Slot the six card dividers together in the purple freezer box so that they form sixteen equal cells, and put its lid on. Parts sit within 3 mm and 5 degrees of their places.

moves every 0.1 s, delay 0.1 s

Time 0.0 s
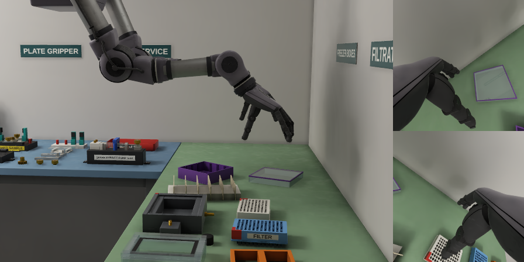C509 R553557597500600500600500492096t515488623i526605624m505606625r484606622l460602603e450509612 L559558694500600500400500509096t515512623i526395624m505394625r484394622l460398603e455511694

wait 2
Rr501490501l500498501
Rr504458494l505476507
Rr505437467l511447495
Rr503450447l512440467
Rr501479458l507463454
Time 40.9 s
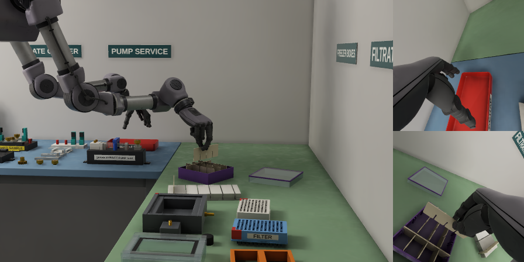C509 R511581676509600497577491437000t515540623i521553625m505553625r488541557l473539553e413536658 L438582807500600500417500444096t515512623i526395624m505394625r484394622l460398603e357535741

R499505502501501499500
hold
R500500500500500500500
hold
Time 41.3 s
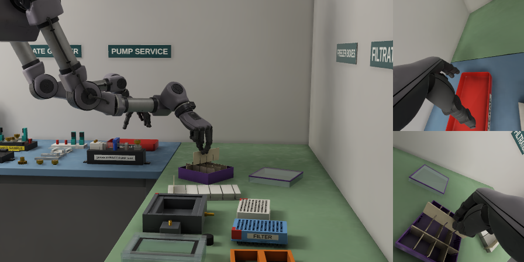C509 R510584678509600497575491434000t515540623i521553625m505553625r488542556l472540551e413535660 L438582807500600500417500444096t515512623i526395624m505394625r484394622l460398603e357535742

hold
R499502500499498499500
R498504500498497498500
R498505500499497498500
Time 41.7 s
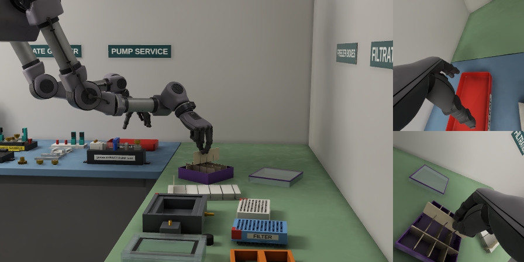C509 R511584678510599496575490435000t515540623i521553625m505553625r488542556l472540551e413536660 L438582807500600500417500444096t515512623i526395624m505394625r484394622l460398603e357535742

R500505500500499499500
R501506499
R501508499
R500509500
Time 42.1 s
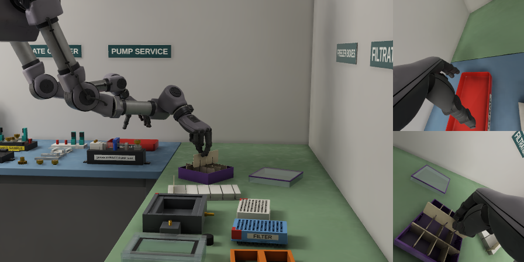C509 R510586678511599495577488437000t515540623i521553625m505553625r488542556l472540551e412536660 L438582807500600500417500444096t515512623i526395624m505394625r484394622l460398603e357535742

R500511500
R500512500
R500513500
R500513500
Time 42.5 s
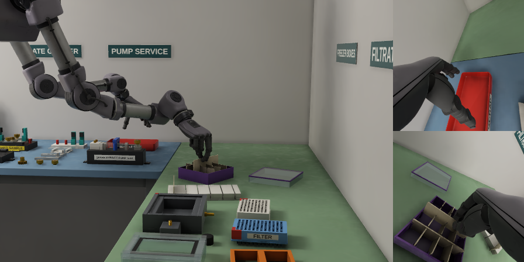C509 R510591678511599495577488437000t515540623i521553625m505553625r488542556l472540551e413536660 L438582807500600500417500444096t515512623i526395624m505394625r484394622l460398603e357535742

R500512500
R500510500
R500507500
R500503500
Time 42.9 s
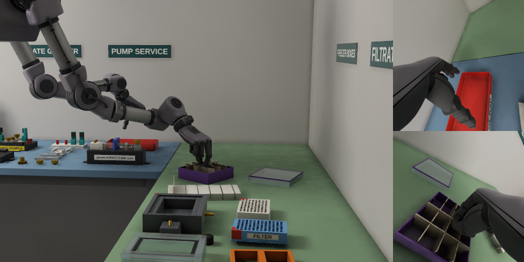C509 R510596678511599495577488437000t515540623i521553625m505553625r488542556l472540551e414535660 L438582807500600500417500444096t515512623i526395624m505394625r484394622l460398603e357535742

hold
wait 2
R500500500t501508497i500495497m500496498r500501499l500501500
R500499500t500503499i500498499m500499499r500501500l500501500
R500497500t500499500i500501500m500501500r500499500l500499500
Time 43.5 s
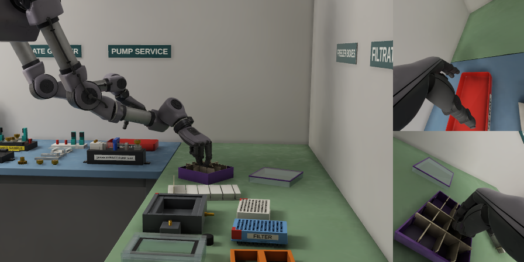C509 R510597678512599496577488437000t515540623i521553625m505552625r488542556l472540551e414535660 L438582807500600500417500444096t515512623i526395624m505394625r484394622l460398603e357535742

R500493500r500499501l500499500
R500485500i500501500m500501500
R499478499500499500500t500499500i500501500m500501500
R497477492500497500500t500497500i500503500m500503500
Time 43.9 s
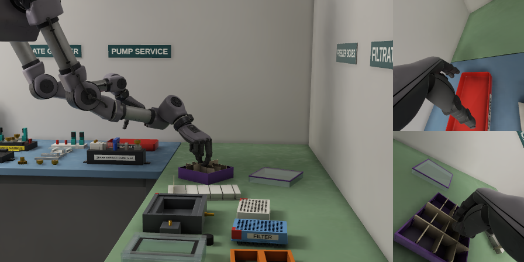C509 R510593678512599496577488437001t515538624i521554625m505554625r488542557l472539551e413536660 L438582807500600500417500444096t515512623i526395624m505394625r484394622l460398603e357535742

R493481481499493501500t500494500i501506500m500506500r500499502l500499502
R486491465499488501500r500499505l500499504
R481499451499483501500t500498500r500498506l500498505
R477503440499479501500r500499506l500499505
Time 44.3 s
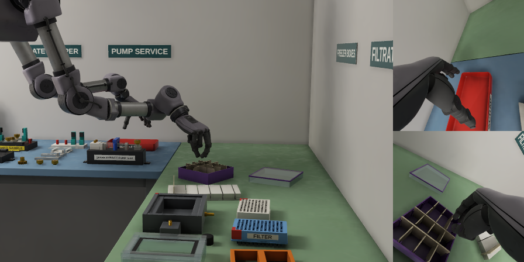C509 R507586670511599496583488445011t515534624i522560625m505559625r488541559l473538553e407539651 L438582807500600500417500444096t515512623i526395624m505394625r484394622l460398603e357535742

R476503437499477501500r500500504l500500504
R476502438500477502500t500500501l500500503
R476502439500478502500r500500501
R479502444499480501500r500500501
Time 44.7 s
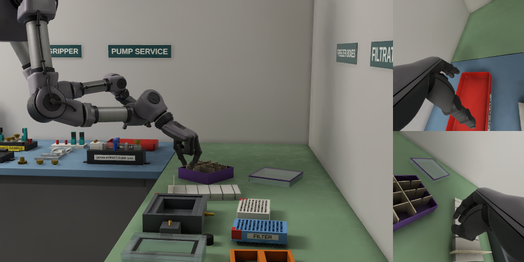C509 R497587644510599498596490475012t515533624i522561625m505560625r489540565l473538559e395538614 L438582807500600500417500444096t515512623i526395624m505394625r484394622l460398603e357535742

R480503450499481501500m500501500
R486508465500487501500
R492513479500493501500
R497510492500497501500
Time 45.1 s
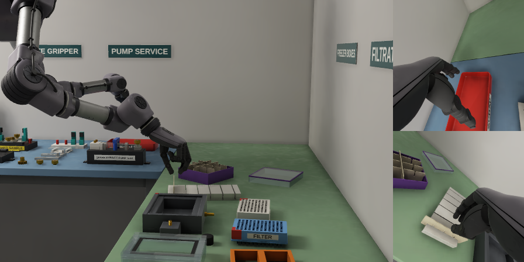C509 R489588623509600500600491502013t514533625i522561625m505561625r489540566l473537559e392520583 L438582807500600500417500444096t515512623i526395624m505394625r484394622l460398603e357535742

R499504498
R500500499500500500500
R500500500
R500502500
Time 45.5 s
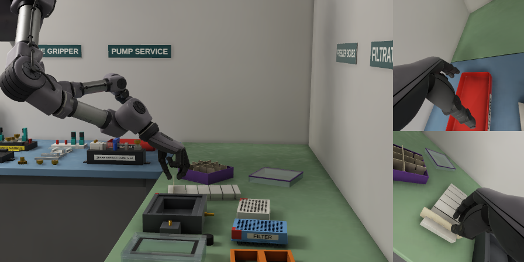C509 R488591621508600500600492504013t514533625i522561625m505561625r489540566l473537559e392518582 L438582807500600500417500444096t515512623i526395624m505394625r484394622l460398603e357535742

R500510500
R499516500
R499512501
hold
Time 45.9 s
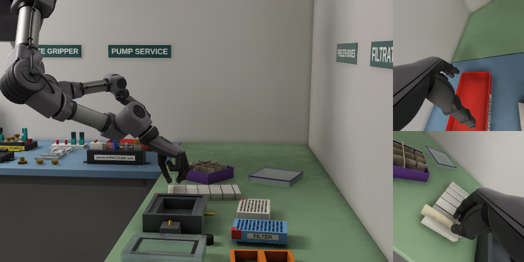C509 R488595621508600500600492504013t514533625i522561625m505561625r489540566l473537559e391521584 L438582807500600500417500444096t515512623i526395624m505394625r484394622l460398603e357535742

R501500499
hold
Rt501503500i500498500m500499500
Rt501506500i500495500m500496501
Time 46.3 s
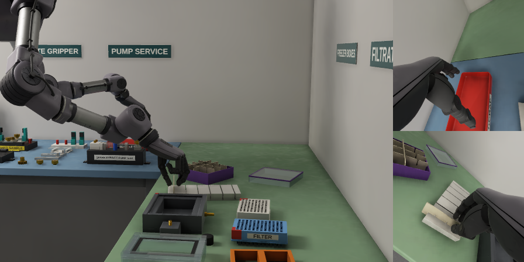C509 R488596621508600500600492504013t514533625i522561625m505561625r489540566l473537559e391522585 L438582807500600500417500444096t515512623i526395624m505394625r484394622l460398603e357535742

R500501500t500506500
Rt500506500i499495500m500495500
Rt500505500i499495500m500494500
Ri500495500m500494500
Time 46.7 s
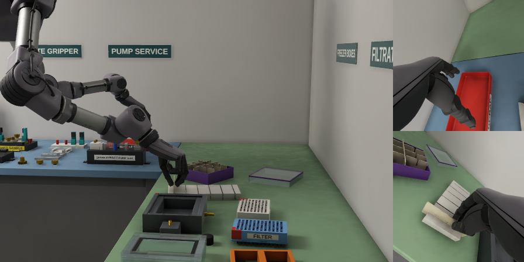C509 R488596621508600500600492504002t515539625i521556625m505557626r489540566l473537559e391522585 L438582807500600500417500444096t515512623i526395624m505394625r484394622l460398603e357535742

R500498500t500504499i500498499m500499499
R500487500t501510496i500497498m500498497r500500499l500500499
R500474500t502516494i500495497m500496496r500500497l500500497
R502463500500501500500t502516494i499492497m500494497
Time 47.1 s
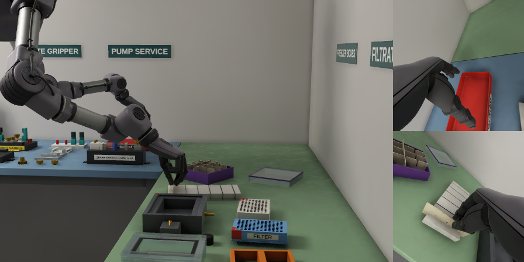C509 R488594621508600500600492504000t515541625i521554626m505555625r489540566l473537559e391521584 L438582807500600500417500444096t515512623i526395624m505394625r484394622l460398603e357535742

R503463504501502500500t502514495r500500497l500500497
R509473516501506500500r500500497l500500498
R515486528500512499500l500500498
R522495542501517499500r500500497l500500498
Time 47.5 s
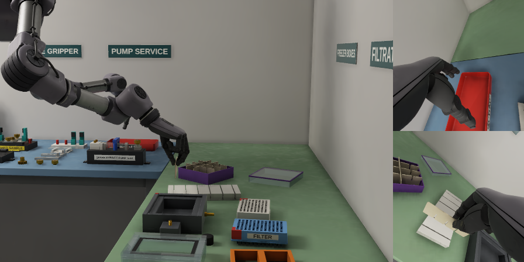C509 R490580623509600500600491500000t515542624i521554626m505555625r489540562l473537555e396513577 L438582807500600500417500444096t515512623i526395624m505394625r484394622l460398603e357535742

R526500549501520500500
R530501553501521500500m500494497r500501497l500501498
R530501556501522499500
R530501555500522499500
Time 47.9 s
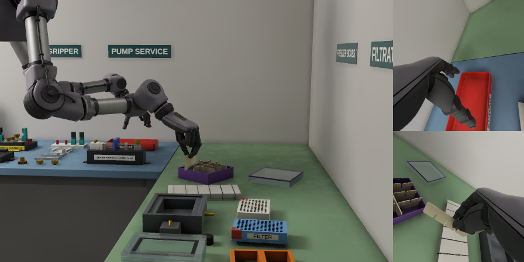C509 R500579643509600500596491472000t515542624i521554626m505555625r488541558l473538553e400536611 L438582807500600500417500444096t515512623i526395624m505394625r484394622l460398603e357535741

R529501554500522499500r500501498l500501499
R526501547500519499500
R521502539500516499500
R513509525500510499500r500501500l500501499
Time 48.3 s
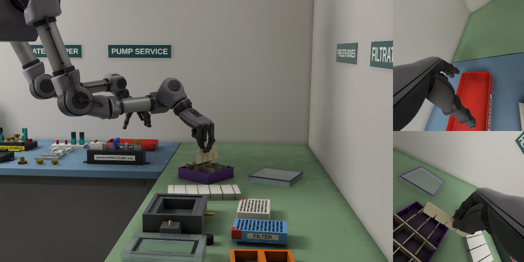C509 R513579665510599497582490444000t515542624i521554626m505554625r488542556l473539552e412538647 L438582807500600500417500444096t515512623i526395624m505394625r484394622l460398603e357535741

R507515514501506500500
R502512505
hold
hold
